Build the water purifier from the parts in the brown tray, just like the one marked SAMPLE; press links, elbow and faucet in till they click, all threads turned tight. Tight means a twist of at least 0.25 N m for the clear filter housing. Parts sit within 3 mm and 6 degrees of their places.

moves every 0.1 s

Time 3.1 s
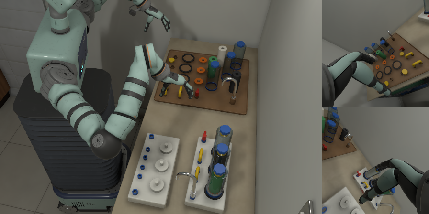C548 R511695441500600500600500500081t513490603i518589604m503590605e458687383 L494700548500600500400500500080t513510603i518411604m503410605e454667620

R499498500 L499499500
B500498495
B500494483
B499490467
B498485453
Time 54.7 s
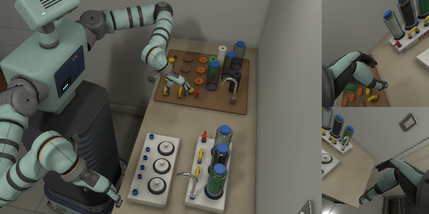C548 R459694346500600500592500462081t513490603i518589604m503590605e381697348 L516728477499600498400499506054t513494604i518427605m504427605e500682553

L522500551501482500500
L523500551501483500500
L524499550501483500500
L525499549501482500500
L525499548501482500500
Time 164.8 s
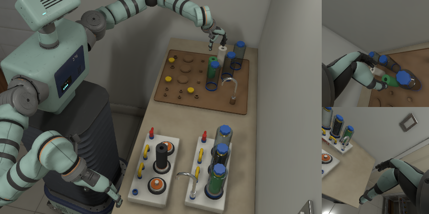C548 R459694346500600500592500462081t513490603i518589604m503590605e381697348 L562715537500600499415499448056t512495604i518426606m503426605e487675578

L521502546501488499500
L521507545501489499500
L519518542501490499500
L517527537501491499500
L513535529501493500500
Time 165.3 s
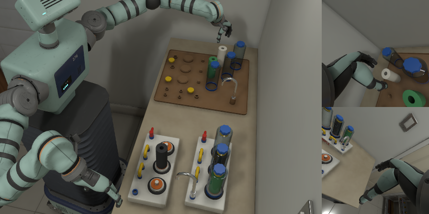C548 R459694346500600500592500462081t513490603i518589604m503590605e381697348 L575723564500600499429499430056t512495604i518426606m503426605e488679577

L509540519501495500500
L504535510500497499500
L501526503
L499513500
hold
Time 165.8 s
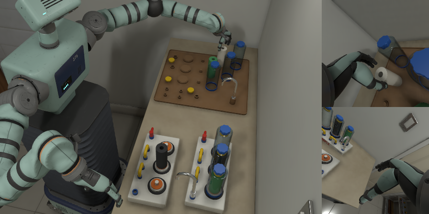C548 R459694346500600500592500462081t513490603i518589604m503590605e381697348 L578739570500600500433500426056t512495604i518426606m503426605e490687574

hold
hold
L499499500
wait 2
L498499499
hold
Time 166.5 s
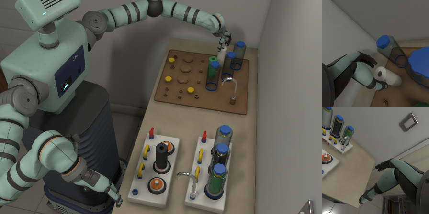C548 R459694346500600500592500462081t513490603i518589604m503590605e381697348 L578740569500600500433500426056t512495604i518426606m503426605e490687574

L499498500
hold
hold
L498504500
L498510500
L499513500
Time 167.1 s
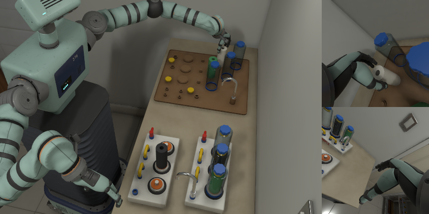C548 R459694346500600500592500462081t513490603i518589604m503590605e381697348 L577743569500600500433500426056t512495604i518426606m503426605e490688574

L499511500
L499506501
hold
hold
Lt500497500i500501500m500503500
Lt500495500i500503500m500505500
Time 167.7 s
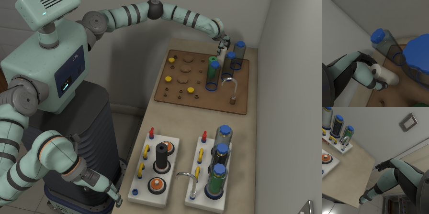C548 R459694346500600500592500462081t513490603i518589604m503590605e381697348 L578746569500600500433500426056t512495604i518426606m503426605e490690574

hold
Lt500495500i500503500m500505500
Lt500496500i500504500m500505500
Lt500496500m500505500
Lt500496500i500504500m500505500
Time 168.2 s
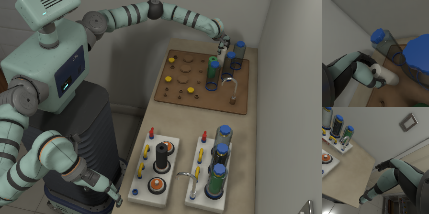C548 R459694346500600500592500462081t513490603i518589604m503590605e381697348 L578746569500600500433500426042t512488605i518431606m503434605e490690574

Lt500496500i500505500m500505500
Lt500501500i500505500m501500500
Li500506500
Li500506500
Lt501493499i500504499m500503499
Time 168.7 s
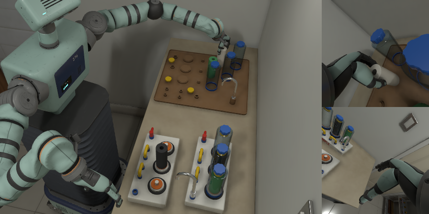C548 R459694346500600500592500462081t513490603i518589604m503590605e381697348 L578746569500600500433500426040t512489605i518438606m504436605e490690574

Lt501486498i500505498m500505499
Lt501490499i500503499m500503499
L499496500i500504499
L499487500t500490499i499506499m500503499
L498476500t501488499i499507499m500504500
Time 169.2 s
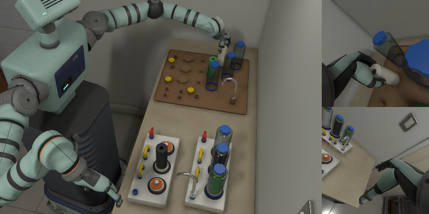C548 R459694346500600500592500462081t513490603i518589604m503590605e381697348 L578743569500600500433500426037t513487604i518437605m504437605e490689574

L498462500m500504499
L499450500t501487498i500509499m500505499
L499445500m500506499
L498445500t500485497i500510498
L498445500t501483497i500511498e502478494
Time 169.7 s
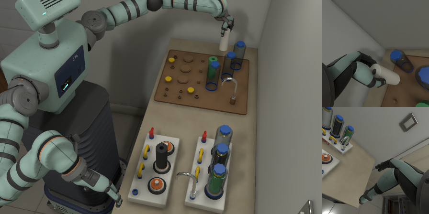C548 R459694346500600500592500462081t513490603i518589604m503590605e381697348 L577716569500600500433500426036t513486605i518437605m504437605e489679575

L497447496m500506498
L490460482501504500500
L481476466501508500500
L476488457500509500500
L475495453499510500500
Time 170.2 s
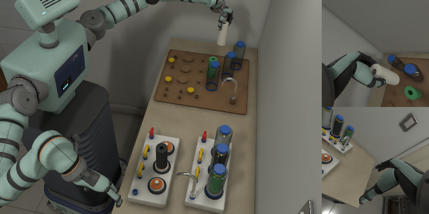C548 R459694346500600500592500462081t513490603i518589604m503590605e381697348 L569701554501600501425501434036t513486605i518438605m503438605e488671576

L474499453500510501500
L474500452500510501500
L474500451499510501500
L473499451499511501500
L473500451499511501500
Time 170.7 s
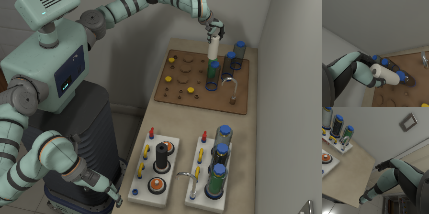C548 R459694346500600500592500462081t513490603i518589604m503590605e381697348 L556700527500600501413501450036t513486605i518438605m503438605e488670574

L474500452499510501500
L474500452499510501500
L474499451499511500500
L474499452500510500500
L474499453500510501500
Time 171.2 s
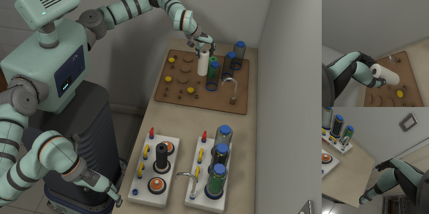C548 R459694346500600500592500462081t513490603i518589604m503590605e381697348 L543701503501600501406501466036t513486605i518438605m503438605e494669565

L474499453499511501500
L474499453499511500500
L474499453500510500500
L474498453500510501500
L474498453499510501500
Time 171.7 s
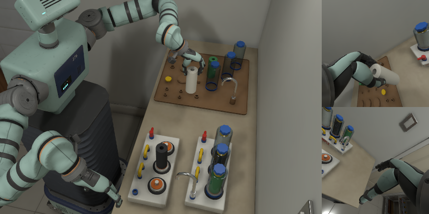C548 R459694346500600500592500462081t513490603i518589604m503590605e381697348 L528701474500600501401500487036t513486605i518438605m503438605e499666547

L474498453499510500500e507503462
L475499454499510500500
L475499454499511500500
L474498454499511500500
L474499454500510500500
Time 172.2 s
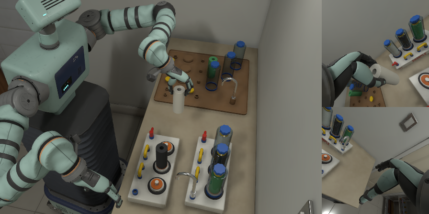C548 R459694346500600500592500462081t513490603i518589604m503590605e381697348 L514701447500600501400500507036t513486605i518438605m503438605e501666525

L475498454500510500500e495508458
L476502456499510500500
L481518467499508500500
L488536481499505500500
L495545493
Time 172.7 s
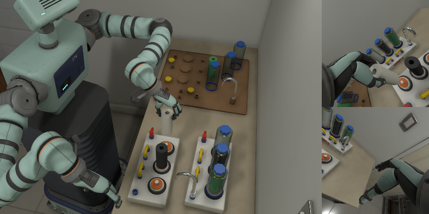C548 R459695345500600500592500462081t513490603i518589604m503590605e381697348 L504712429500600501402499521036t513486605i518438605m503438605e498673507

L499547499
L499539502e501532500
L499527502
L499513502
L499503502
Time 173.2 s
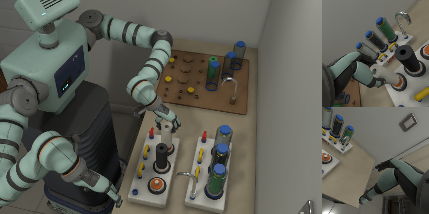C548 R459694346500600500592500462081t513490603i518589604m503590605e381697348 L504728428500600500402500521036t513486605i518438605m503438605e499686507

hold
hold
hold
hold
L500497502
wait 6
L499499502
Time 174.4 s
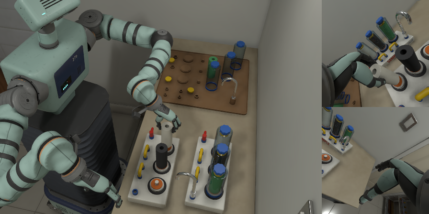C548 R459694346500600500592500462081t513490603i518589604m503590605e381697348 L504728429500600500402500521036t513486605i518438605m503438605e499686507

L498500503501500501500
L498500503
L499500502
L499503501
L499506501
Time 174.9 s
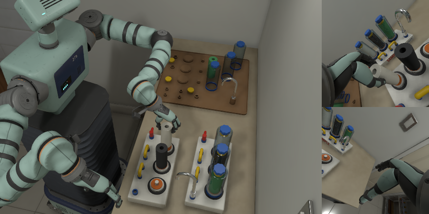C548 R459694346500600500592500462081t513490603i518589604m503590605e381697348 L504729429499600501402498521036t513486605i518438605m503438605e499686507

L499508501
L500508502t500483497i498511498m501506499
L500505502
hold
hold
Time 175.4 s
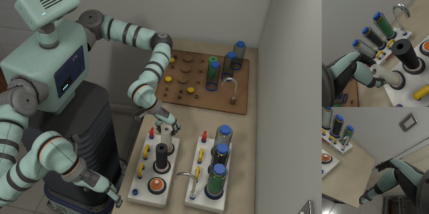C548 R459694346500600500592500462081t513490603i518589604m503590605e381697348 L504733429499600501402498521036t512486605i517438606m504437605e499689507

Lt501487498i500508499m500505499
Lt500496500i500503500m500502500
Lt500501500i500499500m500499500
Lt500501500i500499500m500499500
Lt500501500i500498500m500498500
Lt500502500i500498500m500497500
Lt500505500i500494500m500494500
Lt500506500i500493500m500493500
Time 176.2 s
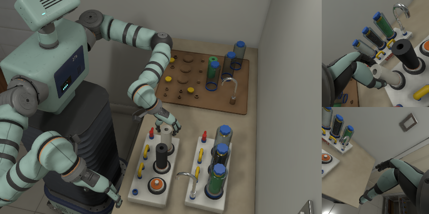C548 R459694346500600500592500462081t513490603i518589604m503590605e381697348 L504733429499600501402498521046t512491605i517432606m504432606e499689507

Lt500503500
hold
hold
Lt501500500
L499497501
L499488501
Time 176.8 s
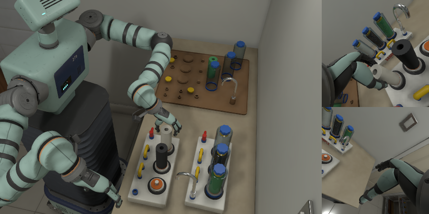C548 R459694346500600500592500462081t513490603i518589604m503590605e381697348 L504732429499600501402498521052t513493605i517428606m504428606e499689507

L500478503t500503500i500497500m500497500
L503469510500498500500
L507465519500496500500
L513470531500493500500
L519479540500490500500
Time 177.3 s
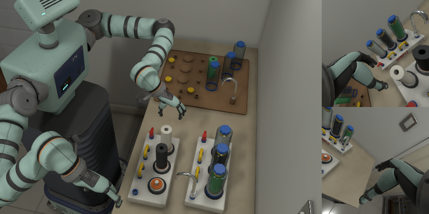C548 R459694346500600500592500462081t513490603i518589604m503590605e381697348 L508718437499600501401499515058t513496605i517425606m504425606e501677514

L522488545500489500500e505491534
L522493547500488500500e504496537
L522497547500488500500e502497537
L522499547501488500500e500497536
L522499547501488500500e498498535
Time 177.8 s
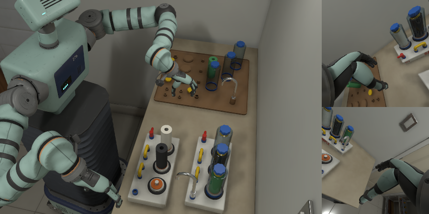C548 R459694346500600500592500462081t513490603i518589604m503590605e381697348 L521715464499600500400499491058t513496605i517425606m504425606e502673535

L522499546501489500500e496498536
L521498546500489500500e494499535
L521498547500488499500e493501533
L522499547501488499500
L522500546501488500500
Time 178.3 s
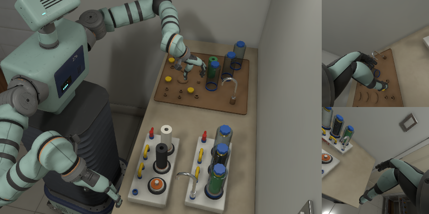C548 R459694346500600500592500462081t513490603i518589604m503590605e381697348 L534715489499600500405499469058t513496605i517425606m504425606e499673554

L522498546500488500500
L522499546500489500500
L521499546500489499500
L521499546500488499500
L522500546501488500500
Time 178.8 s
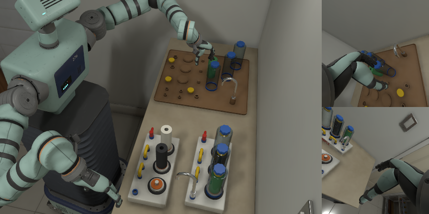C548 R459694346500600500592500462081t513490603i518589604m503590605e381697348 L546715514499600500414499449058t513496605i517425606m504425606e492672569

L521503546501489500500
L520509544500489499500
L520515542500489499500
L519521540500490499500
L517526538500491499500
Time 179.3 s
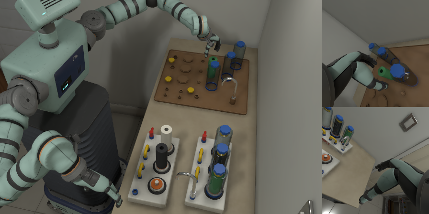C548 R459694346500600500592500462081t513490603i518589604m503590605e381697348 L558724538499600500426499433058t513496605i517425606m504425606e488675576

L515530534501492499500
L513532528501493499500
L508529517500496499500
L502523507500498500500
L499512502
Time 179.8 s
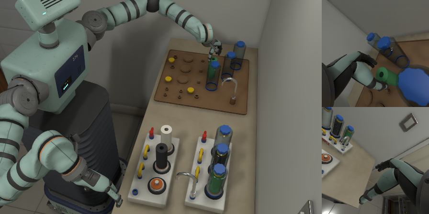C548 R459694346500600500592500462081t513490603i518589604m503590605e381697348 L563739548499600500433500426058t513496605i517425606m504425606e488682577

hold
hold
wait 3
L499499499
hold
hold
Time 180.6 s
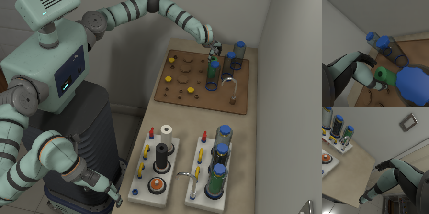C548 R459694346500600500592500462081t513490603i518589604m503590605e381697348 L563740548500600500433500426058t513496605i517425606m504425606e488683576

L499498500
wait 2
L499505500
L499511499
L499513500
L499511500
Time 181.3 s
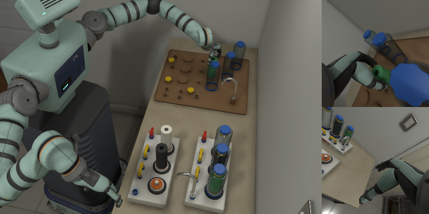C548 R459694346500600500592500462081t513490603i518589604m503590605e381697348 L563744548500600500433500426058t513496605i517425606m504425606e489685576

L498506500
hold
hold
Lt500499500m500503500
Lt500497500i500502500m500505500
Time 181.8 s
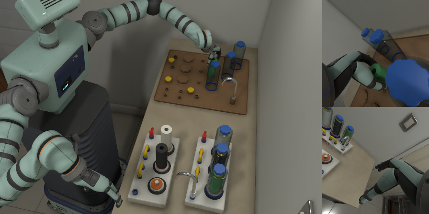C548 R459694346500600500592500462081t513490603i518589604m503590605e381697348 L563746547500600500433500426057t513496605i517425606m504427606e489685576

hold
Lt500496500i500502500m500505500
Li500502500m500505500
Lt500497500i500503500m500506500
Lt500497500m500506500
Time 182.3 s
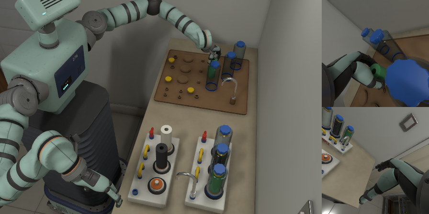C548 R459694346500600500592500462081t513490603i518589604m503590605e381697348 L563746547500600500433500426046t513491605i517429606m504435606e489685576

Lt500497500i501502500m500506500
Lt500496500i501503500m500506500
Lt500496500m500503500
Lt500501499i500504499m500500499
Lt500501500i500505500
Li500505500
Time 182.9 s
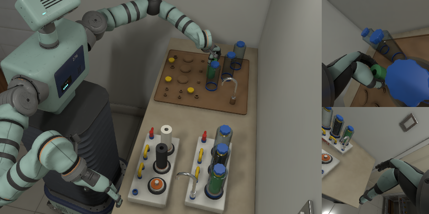C548 R459694346500600500592500462081t513490603i518589604m503590605e381697348 L563746547500600500433500426041t513490604i518435605m504438605e489685576

Li500505500
Li500506500
Li500506500
Lt500498500i500501500
Lt500492499i499503499m500502500
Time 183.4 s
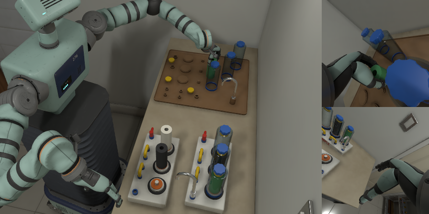C548 R459694346500600500592500462081t513490603i518589604m503590605e381697348 L563746547500600500433500426039t513491605i518440606m504438605e489685576

Lt501488498i499505498m500503499
hold
L499497501t501489499i500508498m500503499
L499488501t500490499
L499476500m500504499
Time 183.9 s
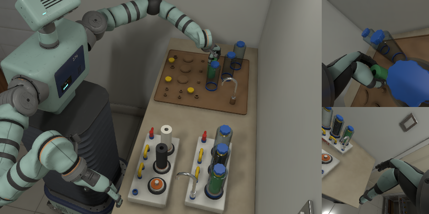C548 R459694346500600500592500462081t513490603i518589604m503590605e381697348 L563744548500600500433500426036t513488604i518440605m504439605e489685576

L499463500
L499452500t500489498
L499447500t501487498i499509498
L499445500t501485498i499510498m500505499
L499446501
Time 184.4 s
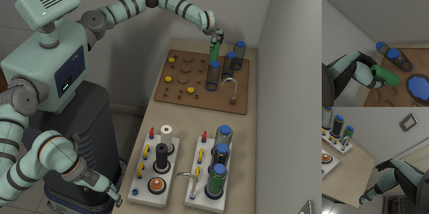C548 R459694346500600500592500462081t513490603i518589604m503590605e381697348 L563719547500600500433500426035t513488604i518440605m503439605e488675577

L498448498500501500500t501485498
L492458485500506500500i500511498
L486471470500511500500
L482484459500515500500
L479494454500517500500
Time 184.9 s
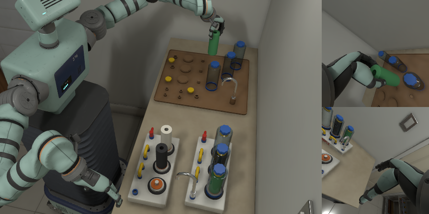C548 R459694346500600500592500462081t513490603i518589604m503590605e381697348 L558701536500600500422500437035t513488604i518440606m503439605e488669575

L478499453500518500500
L478499452499518500500
L479499452499518500500
L479499452500519500500
L478499452500519501500
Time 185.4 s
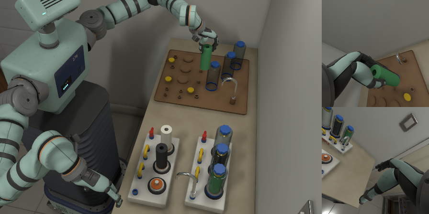C548 R459694346500600500592500462081t513490603i518589604m503590605e381697348 L547701509501600501405501468035t513488604i518441606m503439605e492669569

L478498453499518501500
L479498453499518500500
L479499453500518500500
L478499453500518501500
L478498453499518500500
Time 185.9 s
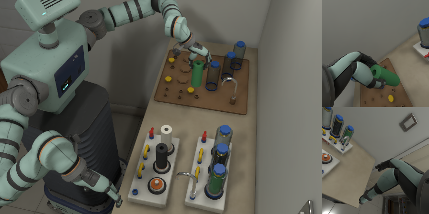C548 R459694346500600500592500462081t513490603i518589604m503590605e381697348 L535701483500600501400500502035t513488604i518441606m503439605e498670556

L478498453499518500500
L479498454499518500500
L479498454499518500500e508512464
L479498454500518500500
L479499454500518500500
